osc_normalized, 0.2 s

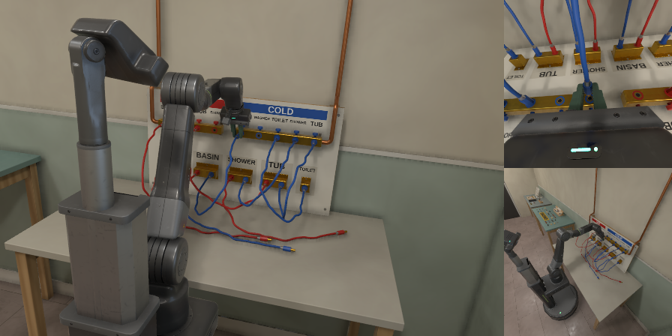R 727 -12 1140, 50 0 -87, 0 100 0, 16. Base. Camera -701 -380 1531, 92 19 -34, 23 -97 6

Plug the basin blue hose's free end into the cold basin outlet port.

[0.025, 0.000, -0.002, 0.005, 0.008, 0.007, 0.99, 0.000, 0.000, 0.000]
